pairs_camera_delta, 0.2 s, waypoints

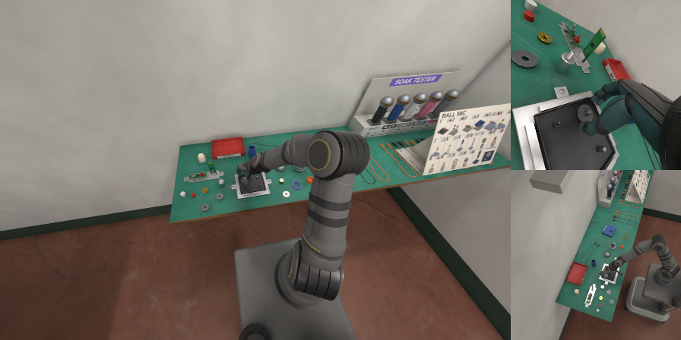R -52 35 802, -1 63 78, -65 -59 47, 43, tips 13 12 105, 20 67 106, 6 69 105. Base. Camera 1462, 0 -63 -78

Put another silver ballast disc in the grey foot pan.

position x=-13 y=-14 z=-36 rotation rx=+0.0 ry=-1.2 rz=-1.6 grip=+1 thumb thumb_x=+0 thumb_y=-1 thumb_z=+0 index index_x=+0 index_y=+1 index_z=+0 middle middle_x=+0 middle_y=-1 middle_z=+0 | base forward=+0 left=+0 turn_left=+0.0
